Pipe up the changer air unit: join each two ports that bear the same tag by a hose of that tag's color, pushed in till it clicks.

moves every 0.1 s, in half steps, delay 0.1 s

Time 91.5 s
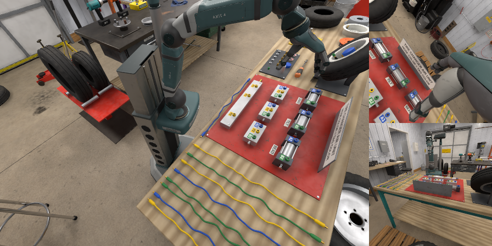C551 R592591378500600500594500466096t515488623i521606624m504606625e485567414

hold
R500498500
R500490500e500490500
R500480500e500480500
R500472500e500470500
R500464500e500464500
R500456500e500458500
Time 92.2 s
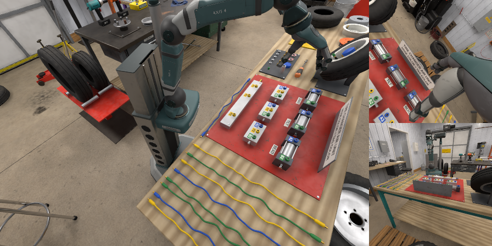C551 R592587378500600500594500466096t515488623i521606624m504606625e485564413

R500448500e503456500
R500446500e503456500
R500450500e503456500
R500456500e500456500
R500458500e500456500
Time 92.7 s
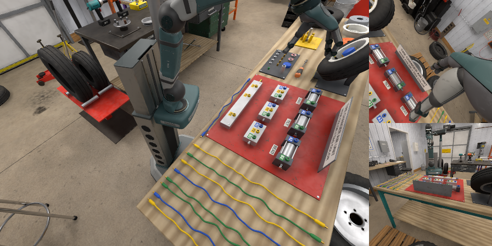C551 R592574378500600500594500466096t515488623i521606624m504606625e485552413

R500458500e500456500
R500460500e499456501
R500458500e500456500
R500456500e500458500
R500456500e500458500
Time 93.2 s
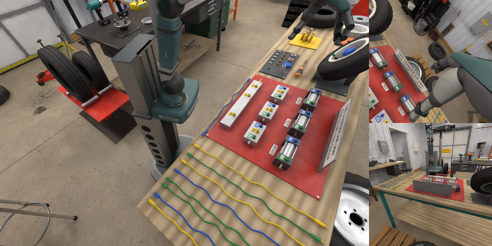C551 R592562378500600500594500466096t515488623i521606624m504606625e485541413

R500456500e500458500
R500458500e500458500
R500462500e499458501
R500460500e500458500
R499456499e500458500
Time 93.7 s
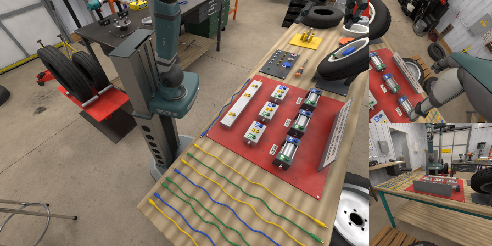C551 R592551378500600500594500466096t515488623i521606624m504606625e485530413

R499456499e500458500
R500458500e500458500
R500460500e500458500
R500460500e500458500
R500460500e500458500
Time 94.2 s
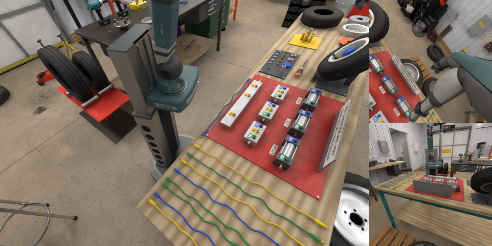C551 R592540378500600500594500466096t515488623i521606624m504606625e485518413

R500458500e500458500
R500458500e500458500
R500460500e500458500
R500468500e497458500
R500476500e496462502
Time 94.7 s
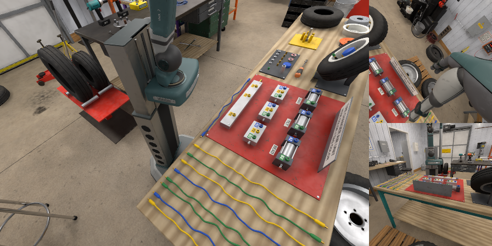C551 R592529378500600500594500466096t515488623i521606624m504606625e485507413

R500484500e497476500
hold
hold
hold
B500500497
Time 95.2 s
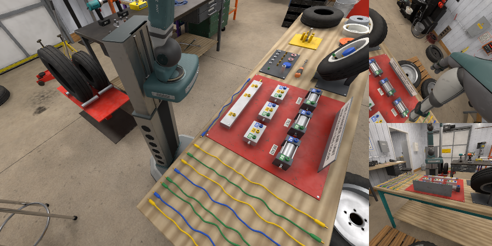C551 R592526378500600500594500466096t515488623i521606624m504606625e485502414

B500500489
B500500478
R500498497 B500500467
B500500457
R498500499 B500500447
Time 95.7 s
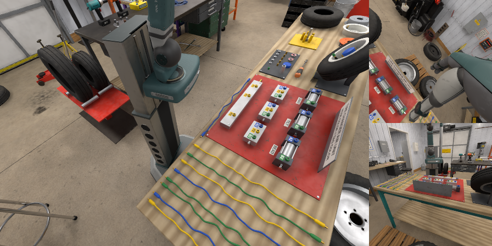C551 R590526371500600500592500461096t515488623i521606624m504606625e484502412

R498500499 B500500439
B500500432
B500500426
B500500422
B500500420
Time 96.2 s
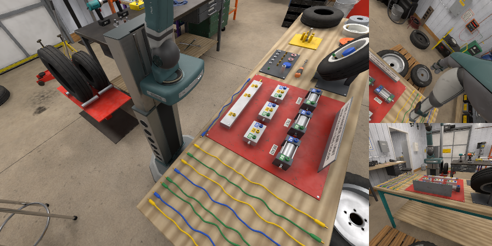C551 R574526343500600500581500441096t515488623i521606624m504606625e481502407

R499500497 B500500419
B500500418
B500500420
B500500424
B500500429
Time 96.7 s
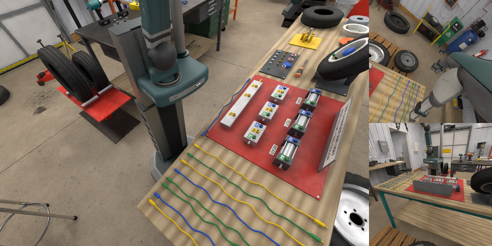C551 R546526313500600500560500420096t515488623i521606624m504606625e476502402

R500498502 B500500435
B500500443
B500500452
R500500500 B500500462
B500500472
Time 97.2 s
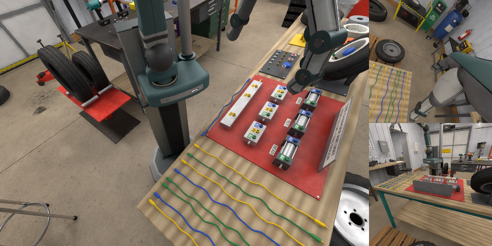C551 R520526297500600500540500408096t515488623i521606624m504606625e472502399

B500500482
R502500502 B499500493
B493500499
B482500501
B470500501
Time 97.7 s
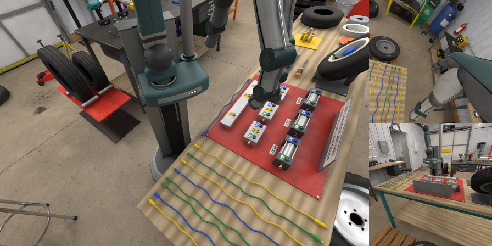C551 R513526294500600500535500406096t515488623i521606624m504606625e470502400

B458500500
B449500500
B441500500
B437500500
B434500499
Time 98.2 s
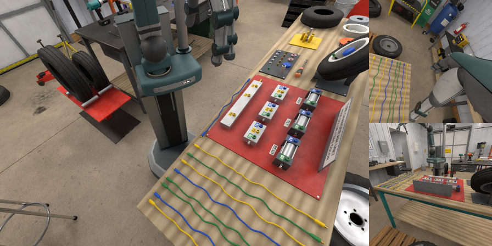C551 R505526316500600500535500406096t515488623i521606624m504606625e462502421

B433500499
B434500499
B439500500
B445500500
B454500500
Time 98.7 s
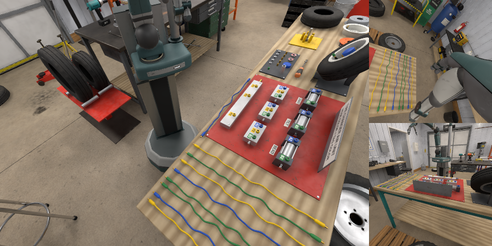C551 R492525349500600500535500406096t515488623i521606624m504606625e450502453

B464500500
B476500500
B489500500
B497500505
B501500516
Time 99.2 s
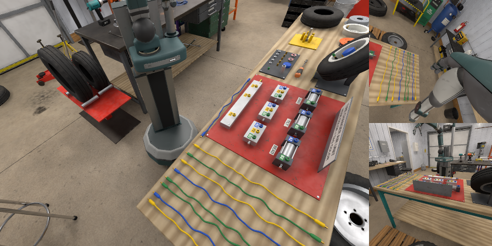C551 R486525365500600500535500406096t515488623i521606624m504606625e444502469

B501500531
R500498504 B500500546
R502498502 B499500558
B500500566
B500500572
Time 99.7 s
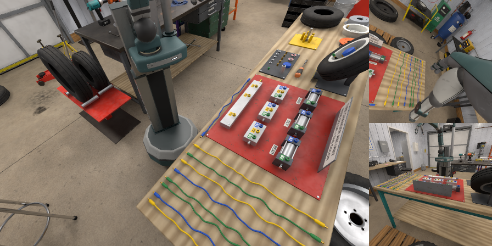C551 R502526372500600500546500411096t515488623i521606624m504606625e447502470

B500500575
R500500502 B500500575
B500500571
B500500564
B500500554
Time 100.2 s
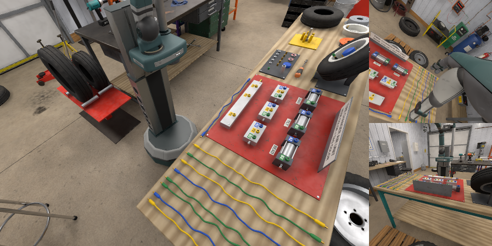C551 R532525394500600500568500427096t515488623i521606624m504606625e452502474

B500500541
R501500498 B500500528
B500500514
R499500497
hold
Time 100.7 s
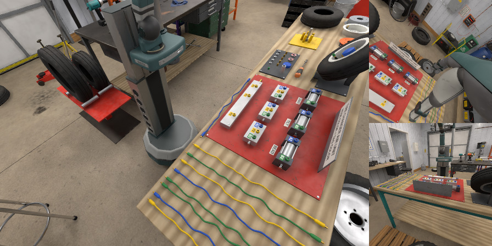C551 R544526408500600500577500437096t515488623i521606624m504606625e455502476

hold
hold
E501500
E514504
E538510
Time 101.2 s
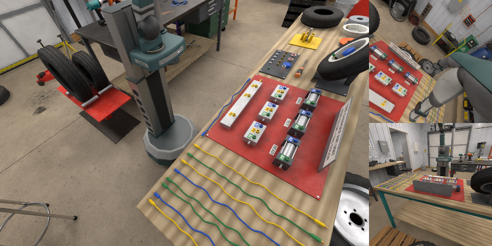C551 R544526407500600500577500436096t515488623i521606624m504606625e455502476

E562516
E569517
E553513
hold
hold
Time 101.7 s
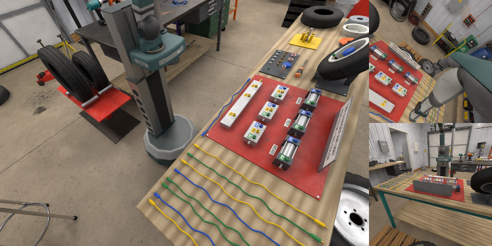C551 R544526407500600500577500436096t515488623i521606624m504606625e455502476

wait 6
Ri501500500m501500500
Ri502500500
Rm502500500
hold
Ri501500500
hold
hold
R491520489500504500500t500503501i500496501m500496500
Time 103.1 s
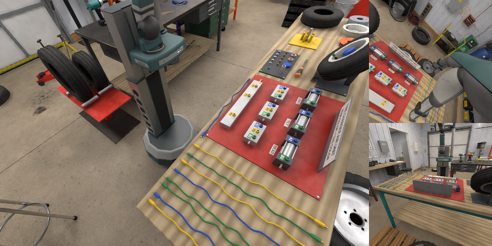C551 R544526407500600500577500436096t515488623i524605624m506606625e455502476

R481542476500506500500t500504501i500492501m500495500
R472566462500510500500t500504501m500495500
R465580454500514500500t500506501i500495500m500495500
R464588450500514500500t500506500i500495500m500495500
R462588449500514500500i500495500m500495500
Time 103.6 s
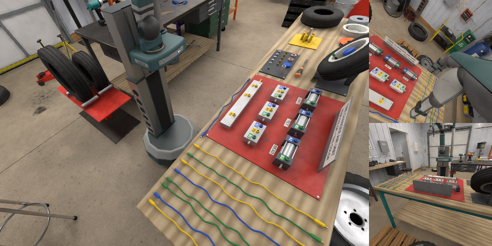C551 R539538401500600500572500431091t515493624i524597625m506601625e452502478

R461590448498514499500t500504500i500495500m500495500
R458590448498514499500t500505500i500495500m500495500
R459588449500514500500t500505500i500495500m500495500
R459588449500514500500t500505500i500495500m500495500
R461588448499512502500t500505500i500495500m500495500
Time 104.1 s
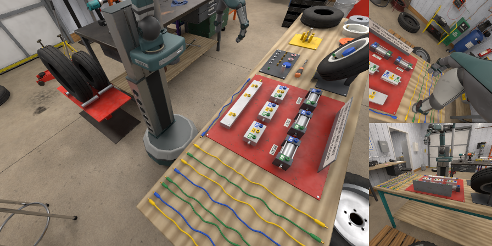C551 R529562388501600500563500422074t515501624i523589625m506593625e452502476

R459588449499512502500t500505500i500495500m500495500
R459588449498514499500i500495500m500495500
R461588448498514499500t500504500i500495500m500495500
R461588448500512500500t500504500i500495500m500495500
R459590449499512502500t500504500i500495500m500495500
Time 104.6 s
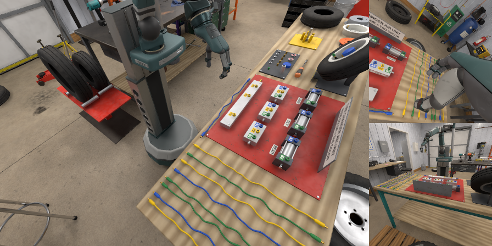C551 R520585375501600499553499415061t515508624i523582625m506585625e457503468

R459588449497512500500t500504500i500495500m501495500
R461588451498512499500t500504500i500495500m501495500
R461588451500512500500t500504500i500495500m500495500
R459590449500512500500t500504500i500495500m500495500
R459588449497510500500t500504500i500495500m500495500
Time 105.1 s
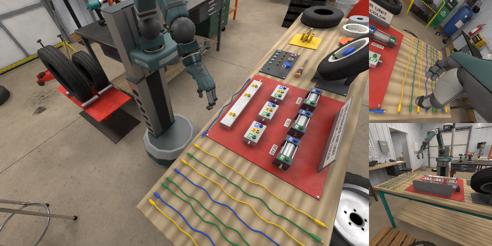C551 R510609362501600500543499410047t515513624i523574625m507578625e462508453

R461588451497510500500t500505500i500495500m500495500
R461588451500510500500t500505500i500495500m500495500
R461588451500512500500t500505500i500495500m500495500
R464580453498510499500t500505500i500495500m500495500
R467570461497508500500t500505500i500495500m500495500
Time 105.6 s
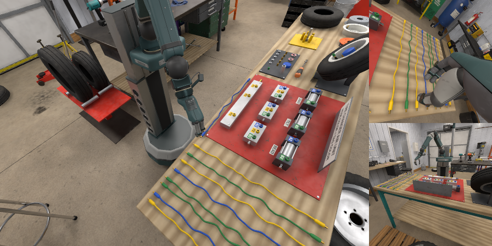C551 R500632349500600499534499406033t516520624i523566625m507570625e465519434

R475554471497506500500t500505500i500495500m500495500
R481538479t500505500i500495500m500495500
R491518489500502500500t500505500i500494500m500495500
Rt499505500m500495500
Rt499505500m500495500
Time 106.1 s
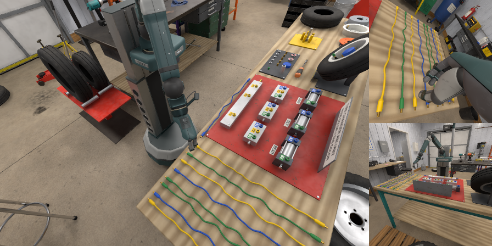C551 R495645341500600499530499404018t516527625i523559626m506562625e465527424

Rt500505500m500496500
R498500499t500506500m500497500
Rt500506500
R501502498t500504499i500498499m500498499
R516510487500498500500t500502500i501500500m500499500
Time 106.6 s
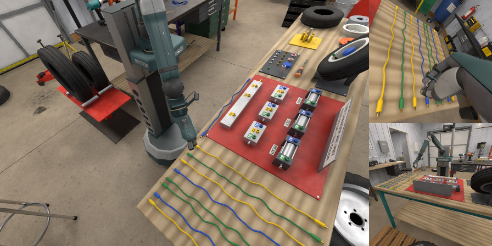C551 R495645341500600499529498404006t515535625i523556626m506557625e465527424

R533522473500496500500t500501500i500501500
R554536459500492500500m500501500
R567546450502492501500
R572550443500492500500
R572550443500492500500
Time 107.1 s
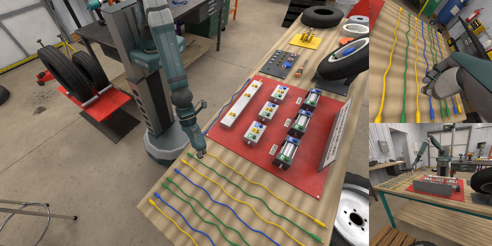C551 R505652333500600499534499406004t515537624i523556625m506556625e471537418

R572552446500492500500
R566556451500494500500
R548558465500496500500
R527556481498498499500
R511548494
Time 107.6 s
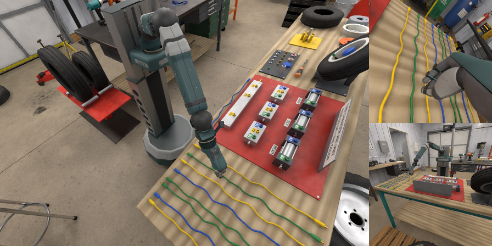C551 R521666320500600501540501408004t515537624i523557625m506557625e479559408

R503540500
R500526500
R499514502
R488508511
R475508520500502500500
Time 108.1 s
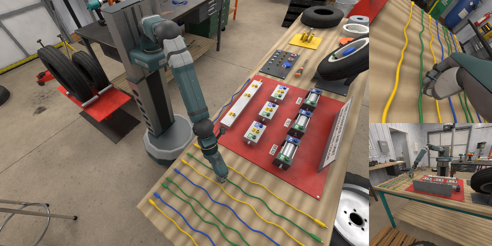C551 R523675319500600500540500408004t515537624i523557625m506557625e480566407

R457508532502504501500
R445508542502506501500
R440508549502506501500t499496501i500498500
R438506547502506501500
R438508547502506501500t498495501i500498499
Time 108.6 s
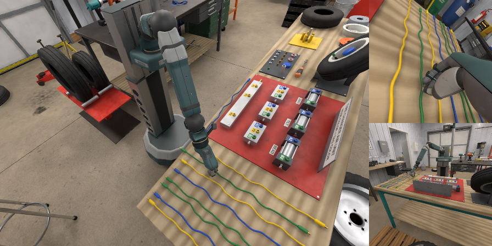C551 R513675327501600499536499407002t516540624i524558626m506557625e477557408

R440508546502506501500i500498499
R444508544502506501500t498495501
R448506539502506501500
R458506530t499494501
R470506522503504500500t499494502
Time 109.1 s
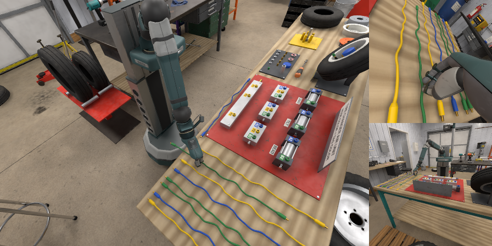C551 R499675338500600499531499405002t515539624i524556625m506557625e471549410

R484506513t499493502i499500500
hold
R495506503502500501500i500501500
Rt498492502
hold
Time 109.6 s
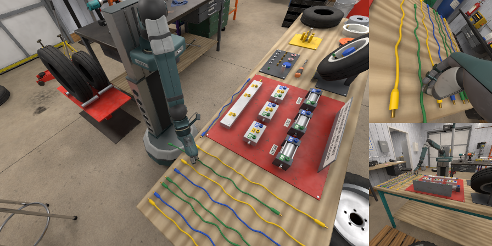C551 R496675341500600499529499404002t516539624i523556625m506557625e470547411

R497502503t498485501i500507500m500506500
R497484503t498478501i500512500m500511500
R496460505500498503500t498478500
R494438510498484511500t500491500
R487434521499470523500t501503499
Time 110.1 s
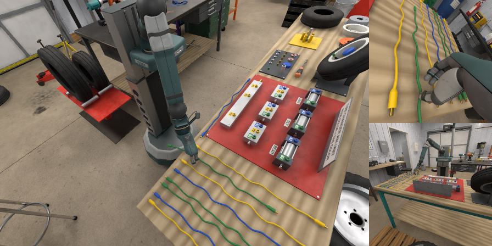C551 R495671341500600500530500405030t514520625i524566625m507566625e469544412

R484454528498460530500t502508499
R481476534500454534500
R480488536500450534500t501504500
R480488536500448534500
R479488537500448534500
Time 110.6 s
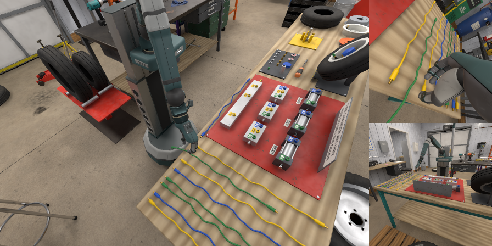C551 R490661348475597493561510421028t515525624i524568625m507568625e467533419

R479490537500448531500
R477490536500448531500
R477490536500448531500
R476490537500446531500
R476490537501446530500
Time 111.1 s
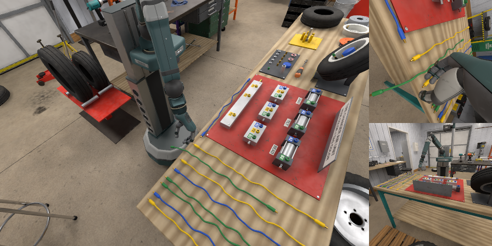C551 R483657357455586475585532457027t515526624i524568625m507568625e466527425

R475490539501446530500
R473490538501446527500
R470498538501446527500
R472514536502448525500
R478542529503458521500
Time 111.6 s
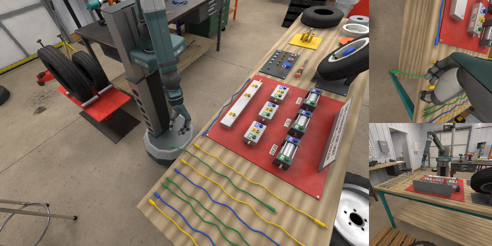C551 R477655367453573451584554500027t515526624i524568625m507568625e465522430

R484568518504472514500
R491578508502486507500
R497570503
R500552503502500501500
R502536501
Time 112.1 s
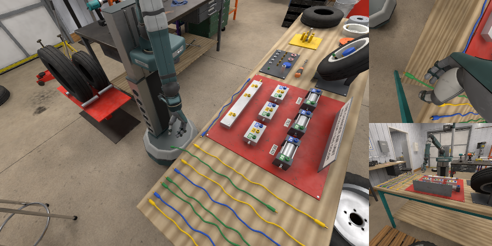C551 R473670371457569442575563519027t515526624i524568625m507568625e467531421

R500518500500500500500
R500506500
hold
hold
hold
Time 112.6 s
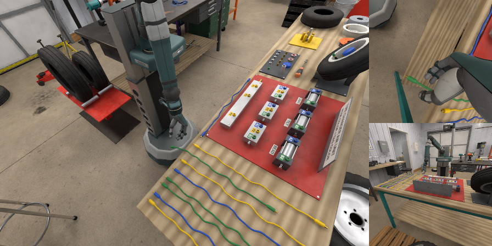C551 R473675371457569442575563520027t515526624i524568625m507568625e468535418

hold
R500512500498502499500
R499528502497504497500
R496544502493504496500
R494552500491506495500
R494550495493506496500
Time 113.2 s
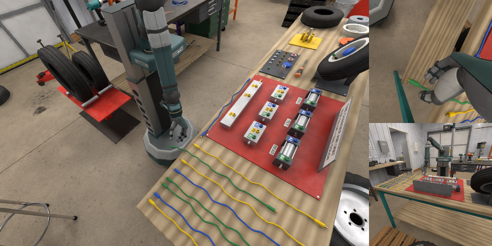C551 R473682371457568441577562516027t515526624i524568625m507568625e469539415

R494542489494506498500
R493530484497506497500
R494518479
R497508482500502500500
R499504486
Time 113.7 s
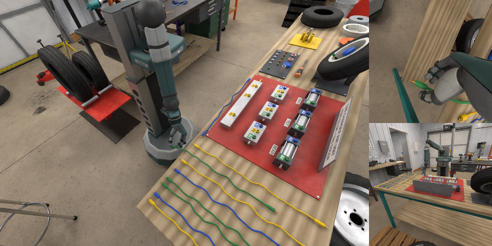C551 R471690367455567441579561510027t515526624i524568625m507568625e468549409

hold
hold
R500500500
Rt500504500i500496500m500495500
hold
Rt500504500
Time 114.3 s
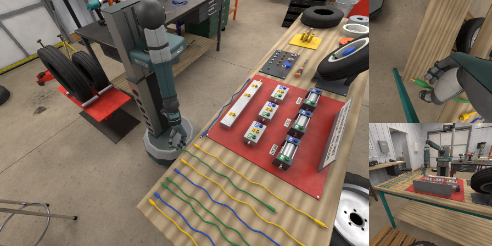C551 R471690366455567441579561510023t515528624i524566625m507565625e468550409

Rt500504500i500496500m500495500
Ri500496500m500495500
Rt500504500i500496500m500495500
Rt500504500i500496500m500495500
Rt499504500i500496500m500495500
Rt499504500i500496500m500495500
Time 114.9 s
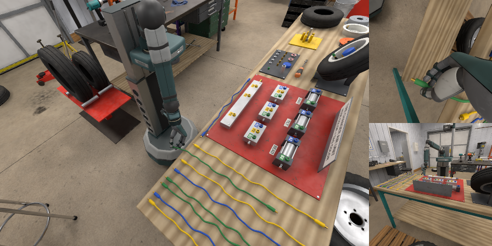C551 R471690366455567441579561510010t516534624i524560625m507557625e468550409

Rt500499500i500501500m500495500
Rm500494500
Rm500494500
Rt500502499i499500500m500496499
Rt500508498i500497499m499498497
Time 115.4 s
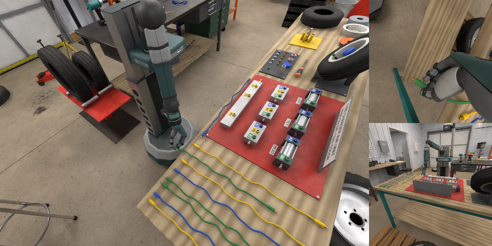C551 R471690366455567441579561510008t515532625i524560625m507551626e468550409

Rt500511497i500496499m499497497
hold
Rt501509498i499497499
Rt501511497i499496499m500494497
Rt501512497
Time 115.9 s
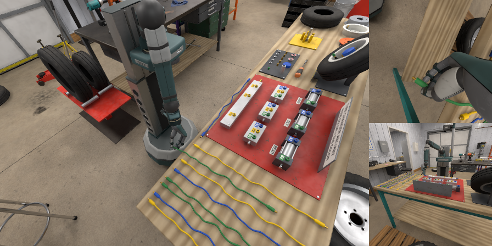C551 R471690366455567441579561510005t515535624i524558625m506552626e468550409

Rm499494497
Ri499495498
Rm499493497
hold
Rt501510497i499497499m500495497
